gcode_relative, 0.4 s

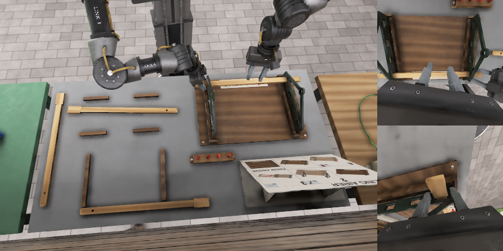R 322 59 74, 7 42 -91, -99 17 0, 48. L 432 226 224, 19 -8 -98, -37 -93 0, 36. Base. Camera 828 -149 920, -35 10 -93, 23 97 2

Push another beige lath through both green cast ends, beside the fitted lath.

T1 G91 G1 X-8.3 Y-49.6 Z32.4 A0.1 B0.0 C-2.7 S48.3
